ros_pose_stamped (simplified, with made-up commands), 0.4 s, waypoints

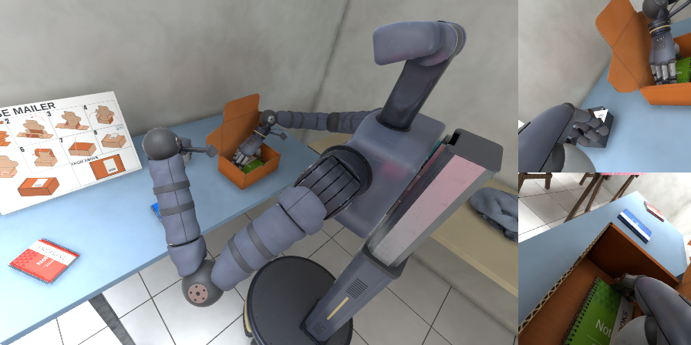R 480 -28 19, -1 0 -100, -1 100 0, 96, tips 16 -23 117, 21 116 117, 4 116 120, -12 115 118, -28 109 99. L 462 300 204, 12 -12 -99, -70 70 -17, 66, tips 15 -7 125, 21 -87 126, 4 -87 125, -13 -88 122, -27 -90 109. Base. Camera -30 614 703, 43 -62 -65, -73 -67 15
right_pose: {position: {x: 0.4797, y: -0.0279, z: 0.0185}, orientation: {x: 0.007, y: -1.000, z: -0.001, w: 0.004}}
right_gripper: {position: 0.0960}
right_thumb: {thumb_x: 0.0156, thumb_y: -0.0228, thumb_z: 0.1173}
right_index: {index_x: 0.0210, index_y: 0.1165, index_z: 0.1170}
right_middle: {middle_x: 0.0042, middle_y: 0.1157, middle_z: 0.1204}
right_ring: {ring_x: -0.0122, ring_y: 0.1151, ring_z: 0.1178}
right_little: {little_x: -0.0278, little_y: 0.1090, little_z: 0.0991}
left_pose: {position: {x: 0.4624, y: 0.2998, z: 0.2040}, orientation: {x: -0.382, y: 0.920, z: -0.080, w: 0.034}}
left_gripper: {position: 0.0658}
left_thumb: {thumb_x: 0.0145, thumb_y: -0.0065, thumb_z: 0.1245}
left_index: {index_x: 0.0208, index_y: -0.0874, index_z: 0.1257}
left_middle: {middle_x: 0.0041, middle_y: -0.0874, middle_z: 0.1252}
left_ring: {ring_x: -0.0128, ring_y: -0.0879, ring_z: 0.1216}
left_little: {little_x: -0.0275, little_y: -0.0897, little_z: 0.1089}
base: {forward: 0.0000, left: 0.0000, turn_left: 0.000}

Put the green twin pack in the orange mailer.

right_pose: {position: {x: 0.4795, y: -0.0276, z: 0.0107}, orientation: {x: 0.007, y: -1.000, z: -0.002, w: 0.003}}
right_thumb: {thumb_x: 0.0150, thumb_y: -0.0246, thumb_z: 0.1163}
right_index: {index_x: 0.0210, index_y: 0.1182, index_z: 0.1156}
right_middle: {middle_x: 0.0041, middle_y: 0.1174, middle_z: 0.1189}
right_ring: {ring_x: -0.0123, ring_y: 0.1169, ring_z: 0.1172}
right_little: {little_x: -0.0278, little_y: 0.1105, little_z: 0.0976}
left_pose: {position: {x: 0.4621, y: 0.2997, z: 0.2041}, orientation: {x: -0.382, y: 0.920, z: -0.080, w: 0.034}}
left_gripper: {position: 0.0655}
left_thumb: {thumb_x: 0.0146, thumb_y: -0.0075, thumb_z: 0.1245}
left_index: {index_x: 0.0208, index_y: -0.0875, index_z: 0.1257}
left_middle: {middle_x: 0.0041, middle_y: -0.0876, middle_z: 0.1252}
left_ring: {ring_x: -0.0127, ring_y: -0.0881, ring_z: 0.1216}
left_little: {little_x: -0.0275, little_y: -0.0895, little_z: 0.1086}
